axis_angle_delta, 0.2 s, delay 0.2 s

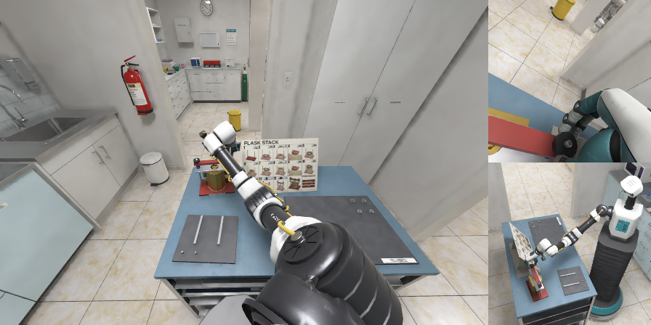R 535 -547 1061, 0 1 -100, 53 -85 -1, 22, tips 14 28 124, 25 64 125, 8 66 126, -10 43 56, -22 41 51. Base. Head -51 38. Camera 48 -72 1558, 50 -61 -62, -77 -63 0

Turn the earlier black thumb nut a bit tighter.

position: -0.1 0.0 0.0; rotation: -0.01 0.02 -1.00 20.0; gripper: 0.7; thumb: 0.8 2.9 -1.1; index: -0.3 -1.3 -0.4; middle: -0.2 -1.8 -0.8; ring: 0.0 0.0 0.0; little: 0.1 -0.1 0.1
base: 0.0 0.0 0.0
